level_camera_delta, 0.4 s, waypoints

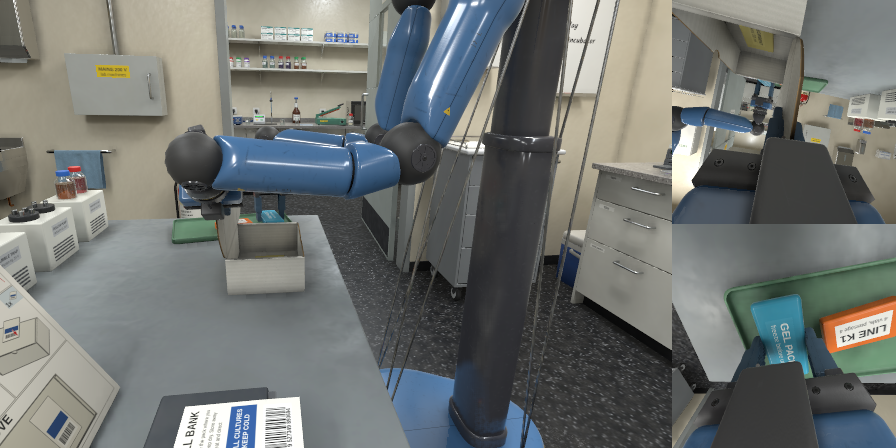R -190 335 1134, 0 100 -1, -93 0 -36, 58. L -212 197 721, -11 52 85, -99 3 -14, 7. Base. Camera 1152, 1 30 95, 100 -2 0

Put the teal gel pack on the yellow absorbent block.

R519430432500509500497 L500500500500500500494 B500500500
